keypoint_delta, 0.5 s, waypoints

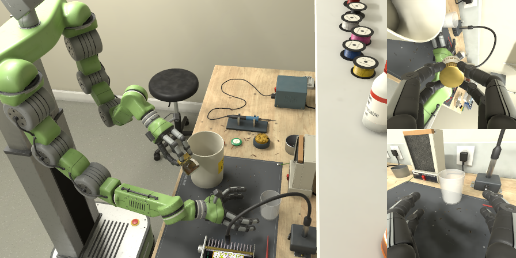R 114 1068 805, 94 27 19, 20 0 -98, 113, tips 18 -64 147, 18 65 147, -18 65 147, -18 -64 147. L -87 909 894, 61 52 -60, 35 -86 -38, 19, tips 21 16 144, 18 -18 145, -18 -19 144, -18 20 145. Camera 1119, -4 66 75, 100 6 0

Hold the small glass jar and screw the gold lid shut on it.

R500500500500501504502501496t500499500i500500500m500501500r500500500 L500501501497511505507485492t497477489i500534482m499535482r500463481
